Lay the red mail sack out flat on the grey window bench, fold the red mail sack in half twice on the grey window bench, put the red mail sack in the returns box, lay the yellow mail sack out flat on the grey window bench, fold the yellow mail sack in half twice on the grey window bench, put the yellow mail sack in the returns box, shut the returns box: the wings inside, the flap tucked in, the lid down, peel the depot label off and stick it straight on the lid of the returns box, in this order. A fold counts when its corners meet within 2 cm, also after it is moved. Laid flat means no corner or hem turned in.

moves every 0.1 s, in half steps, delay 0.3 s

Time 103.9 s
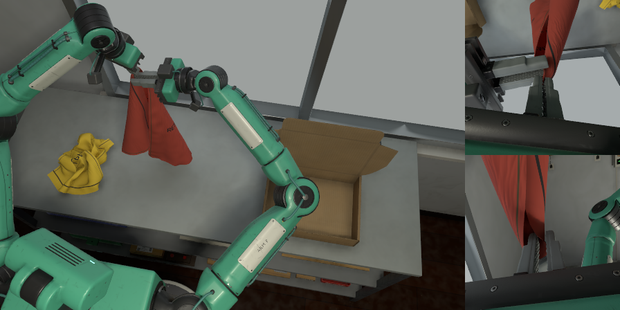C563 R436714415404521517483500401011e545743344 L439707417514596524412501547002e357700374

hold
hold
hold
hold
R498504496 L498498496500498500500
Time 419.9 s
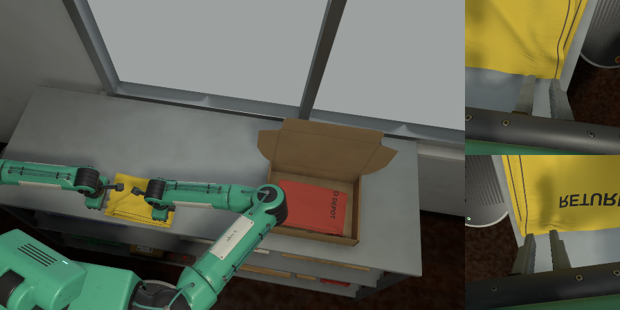C563 R443850369500600500515500599026e530770347 L385849379500600500485500401026e294778376

hold
hold
R500506498 L502506498
R498514498 L504514498
R496524499 L506524499
R494534501 L508532501
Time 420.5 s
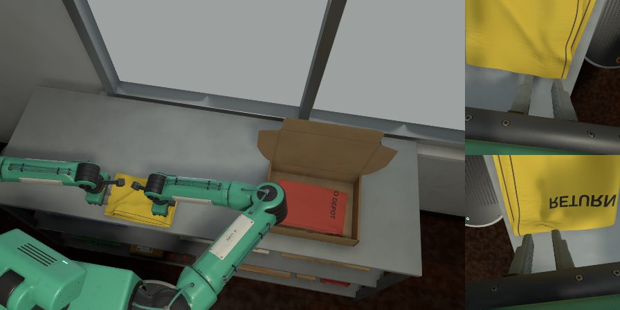C563 R443849371500600500515500599026e530770348 L386849381500600501485500401026e295778377

R494538499 L510538501
R494536499e487514508 L508536499
R494526499e489508507 L506526499
R496516499e494510503 L504516498
L502508498
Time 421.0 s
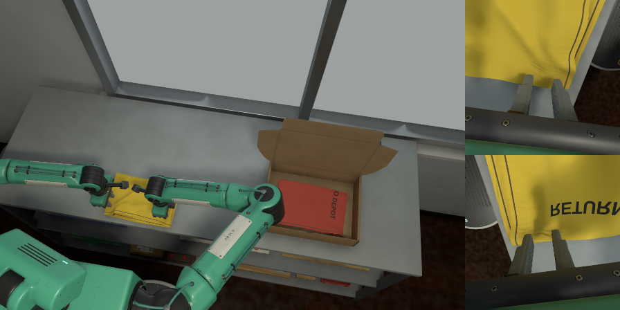C563 R442858371501600499515501599026e527774349 L388857381500600500485500401026e298783377

hold
hold
hold
R500500498
R500502498 L500500498
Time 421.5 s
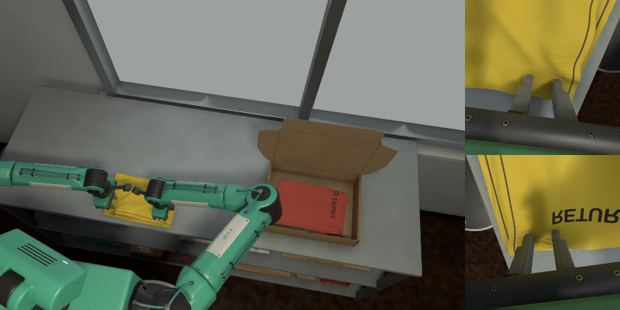C563 R441861371500600500515500599026e526775349 L389860381500600500485500401026e298785377

R500504498 L500502498
L500504498
R502502498
L502502498
L502504498
R502504498 L500502498
R501504492 L499502492
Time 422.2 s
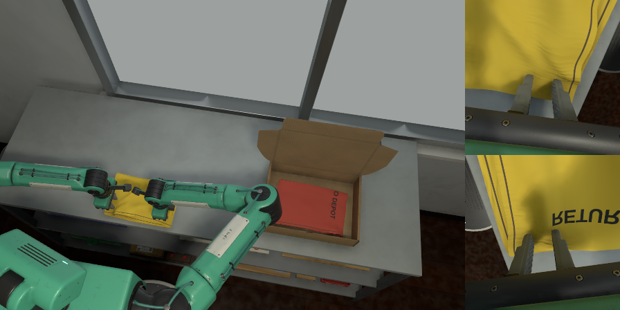C563 R441861371500600500515500599026e526776349 L389861381500600500485500401026e299785377

R497502480 L497502478
R496500472 L496502466
R496500468 L493502463
R496502468 L493502463
R496502468 L495502462
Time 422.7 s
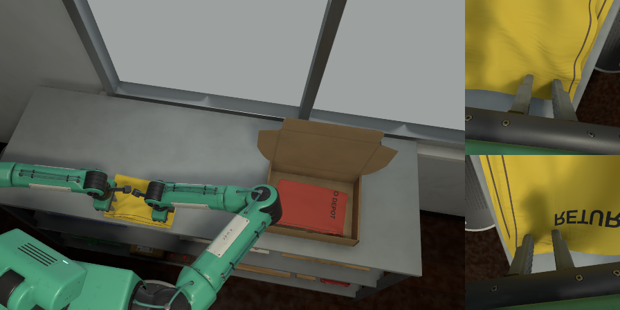C563 R441862368500600500515500599026e527777349 L388861378500600500485500401026e298786376

R496502470 L495502462
R496502470 L495504464
R497502476 L496504472
R498502486 L498502484
hold
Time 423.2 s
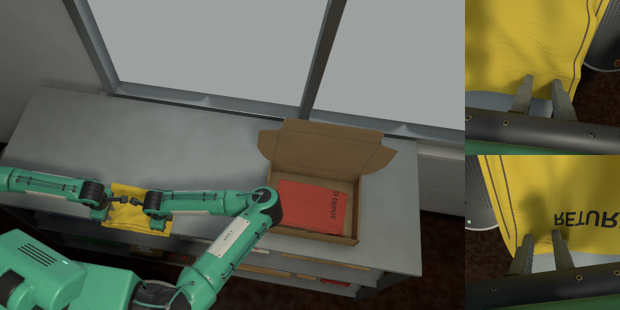C563 R440862360500600500515500599026e527778348 L387861369500600501485501401026e296787375

hold
hold
R500492498 L498494496
R500482498500500500504 L498484496500500500504
R500468500 L500468498
R500458498500500500511 L500458498500500500513
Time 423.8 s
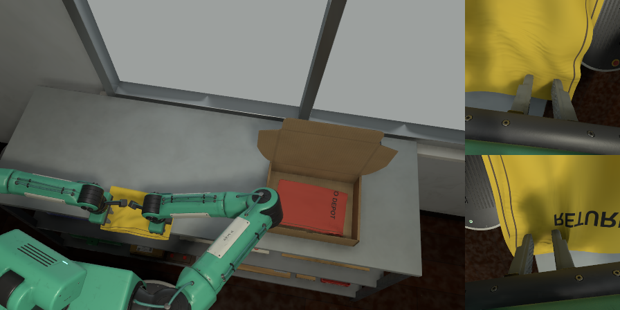C563 R439861358500600500515500599026e527778348 L387861367500600500485500401026e296788375

R500462498 L500464498
R500474498 L500476498
L500486500
R500494498
R500498498
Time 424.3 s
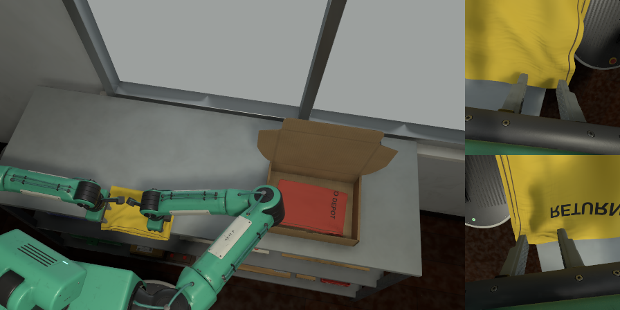C563 R439853358501600500515500599041e528774348 L386853367500600500485500401040e295784375

hold
hold
B496500500
B485500501
L499498494 B469500501
B459500502
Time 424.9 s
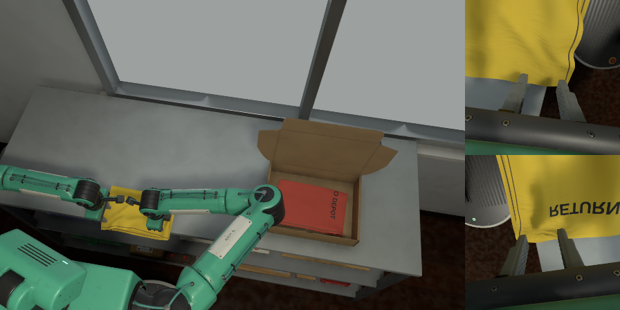C563 R439853359501600499515500599041e528774347 L386852367500600500485500401040e295784375

B458500502
B468500501
B485500500
hold
hold
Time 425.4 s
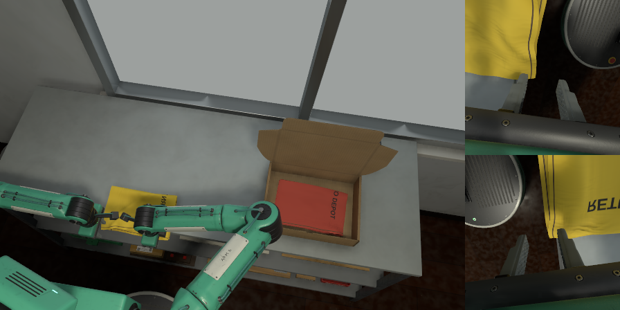C563 R436852340501600500514500599041e525774330 L383852348500600501486501401040e292784356

hold
hold
hold
hold
hold
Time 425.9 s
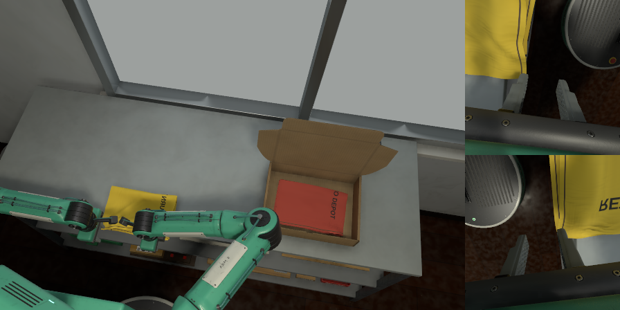C563 R436853340500600499514501599041e525774329 L383853348500600500486500401040e292784356

hold
hold
R499500496506500499500 L499500496506500499500
R499504496516500498500 L499504496516500498500
R499510496528500496500 L500510498528500496500
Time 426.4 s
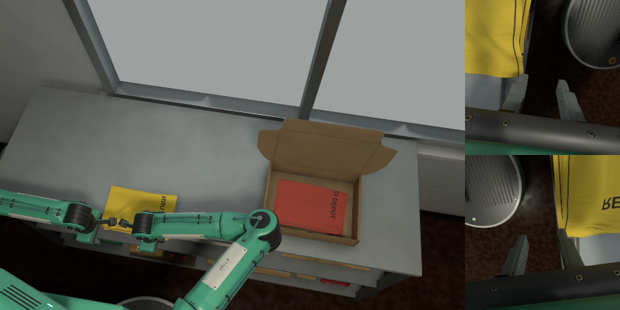C563 R436853340501600499514501599041e525774329 L383852348500600500486500401040e292784356

R499514496535500493505 L502514498536500495505
R499518496541500493500 L502516498542500495500
R500518498546500494504 L502518498546500494505
R500518498548500494500 L502518498548500494500
R498518496546500494504e465542511 L502518498546500494504
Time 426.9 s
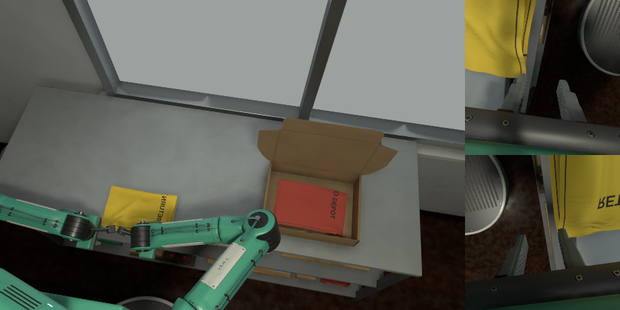C563 R436855339504598522514478597046e523778330 L383855347503597522486523404045e292788354

R498520496547500492500 L502518498548502494500
R498518498547500492504 L502516498548500494504e523544493
R498516498546500494500 L502516498545500492500
R500514498540500495505e473556491 L504514498539500493504
R500512498530500496500e486550484 L502510498530500496500
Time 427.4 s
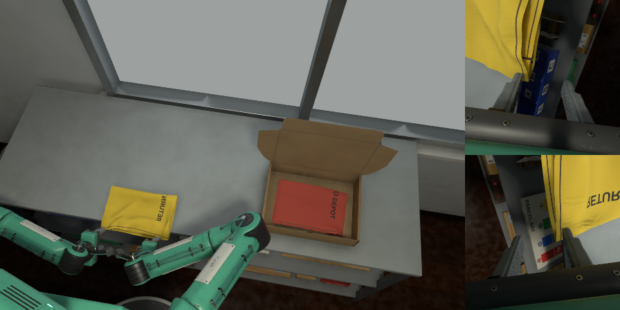C563 R435861339510578561511438578058e513791332 L383860347509578561488562422058e298800352

R500506498520500497500e494536485 L502504498520500497500e504526485
R500502498510500499500 L502502500510500499500
hold
hold
hold
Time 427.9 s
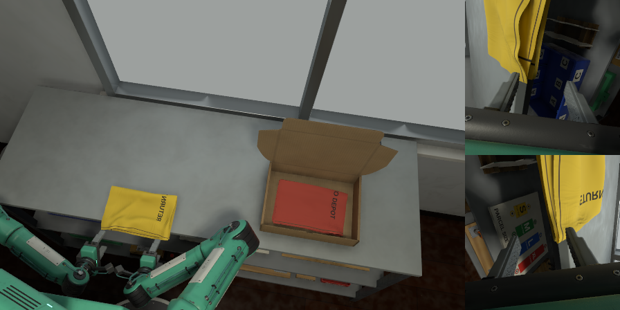C563 R435864339512558581509418557063e509802329 L384863347512558581492582443062e301809349

R504498512502500500500e517504488 L501500510504500499500
R509498523504500499497e529510476 L505502522508500499497
R515498534504500499500e537506473 L506504533510502499500
R513498541506498499500e533502476 L509504541512502498500
R511498541508500499500e524496487 L508502543512500498500
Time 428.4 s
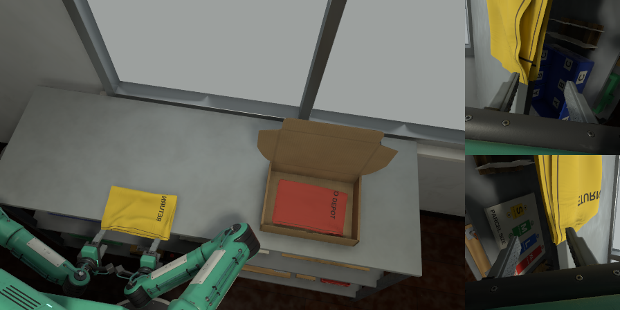C563 R436864341513556582508417556060e512804327 L384864350512555583492583445059e301808349

R509498537506500499500 L507500537512500498500
R504494534506500499500 L504496532510500499500
R504492528506500499500 L504494528508500499500
R504488518506500499500 L502486516506500499500
R503484506 L501480504
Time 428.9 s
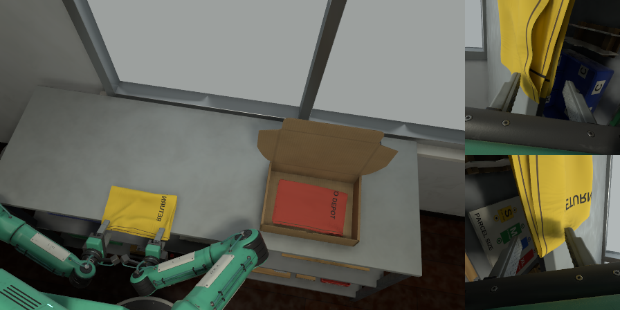C563 R439864352513552584508415552060e517803324 L386865360513546588493589454059e302806350

R500480500 L499474496
R500478498 L499472494
R500480500 L499476496
R500486500 L500482498
R500492500
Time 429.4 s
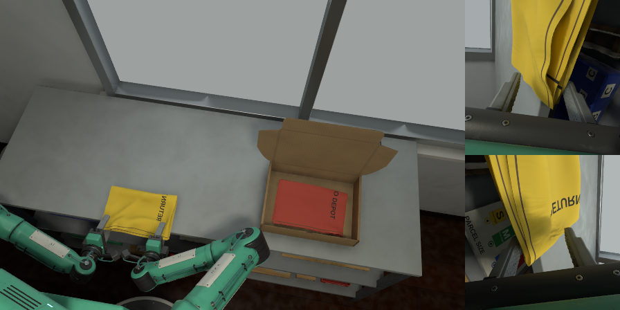C563 R439860355513550586507413549060e518800325 L386859362513544589493590457059e301804351

L500496498
hold
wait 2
R499496496506500499500 L499496494512500498500e501516492
R498494496512498498500 L499494490522500497500e497536478
R498494496514498498500 L498494486528500496500e494546469
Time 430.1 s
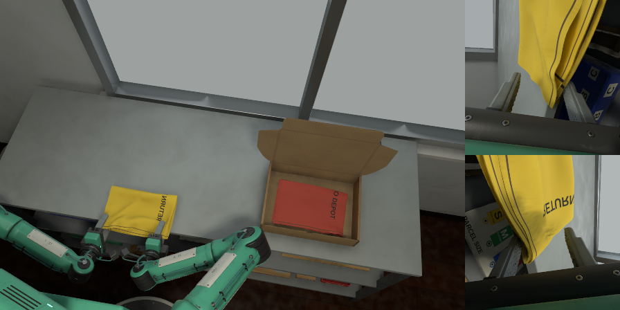C563 R439858355513550586507413549060e518800325 L386857362514544589493590457059e300804351

R500492498516500498500e495514493 L498492486531500494500e496546466
R500492500514500498500e500518488 L499492492528500494500e496532472
R502494502510500499500e504516485 L500492502518500498500e496520482
R503494506e508512487 L501494510510500499500e493510489
R501496506e508510487 L502496512e491506491
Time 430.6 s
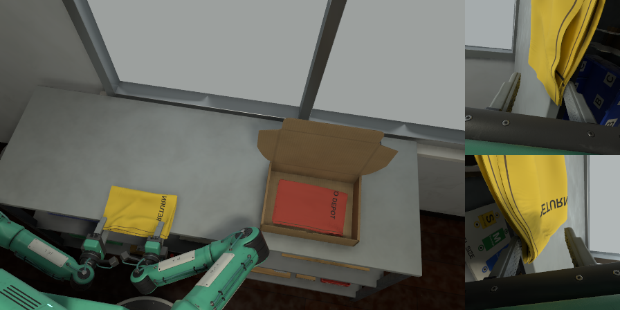C563 R439857355513540591506408540060e517803324 L386856360515523596497597477059e299814344

Re505504491 L501498510e493500495
R500496500 L500498502
hold
hold
hold
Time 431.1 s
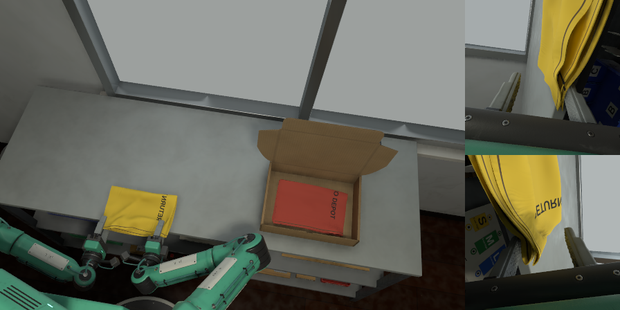C563 R439856356513537592505407537060e519805321 L386855363515517597498599483059e298815342

hold
hold
R499498496
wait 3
R500500498500500500489 L500500498500500500489e495506495
R500500498500500500475 L500500498500500500476e493510489
R500500498 L500500498e495506491
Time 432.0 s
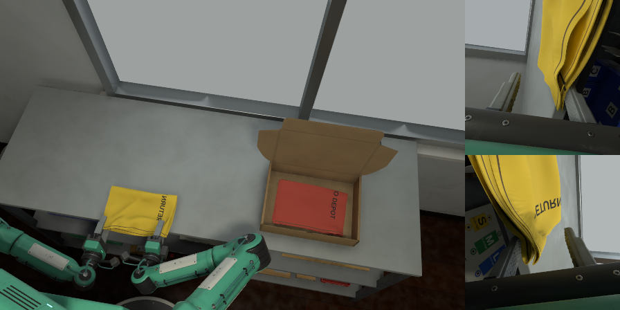C563 R439856356513537592505407537060e519805321 L386855362515517597498599483059e298815342

R500502498500500500486 L500502498500500500489
R499506496 L500506498
R499506494500500500490 L499508496500500500491
R499508494 L499510496
R499510494500500500493e502516488 L499510496500500500492
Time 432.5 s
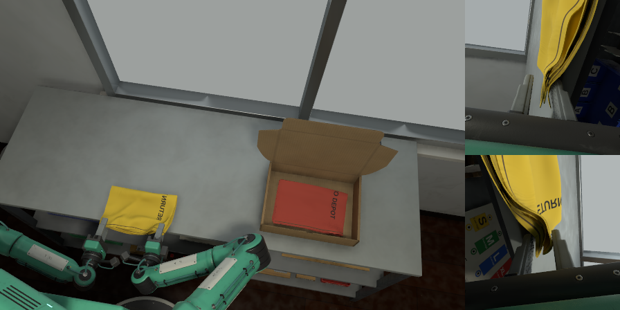C563 R439856356513537592505407537025e518806321 L386856362515517597498599483024e296817340

R499510494e502518486 L499510496500500500493
R501508494 L502510498
L500506498500500500497
hold
L500498498500500500503
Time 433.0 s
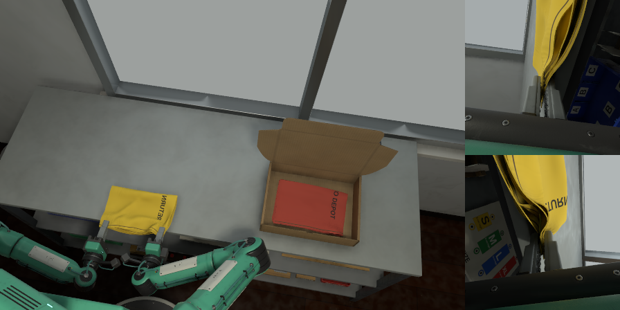C563 R439859355513538592506407537006e519809318 L386859362515517597498599483007e297818339

R500498498500500500495 L500498498500500500495
hold
L500498498
hold
hold
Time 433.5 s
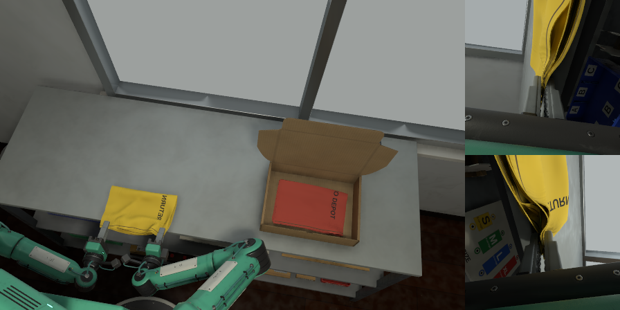C563 R439859355513538592505407537005e519809318 L386860362515517597498599483005e297819339

hold
R500494500498500500500 L500494500494500503500
R500486502494500501500 L500486502486500504500
R500476502488502502500 L501476506476500503500
R501470504484502502500 L501468508468500504500e484464518
R503462508482500502500 L501460510463500507500e485456524
R503458510478500505500 L501456510459500507500e485454524
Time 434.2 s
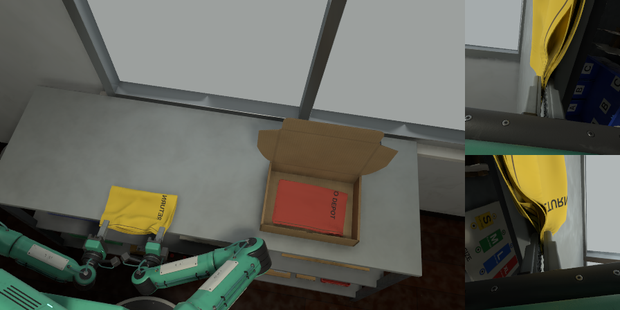C563 R439857355513542590506409542005e520807319 L386857363514527595496596473005e295816340

R504452516474502505500 L502450516458500505500e487448526
R505444524470502504500 L503444524458500505500
R504436534464500505500 L504436534456500506500
R505428540461500507500 L505430542457500508500
R506424544461500507500e516420518 L508426543459500507500
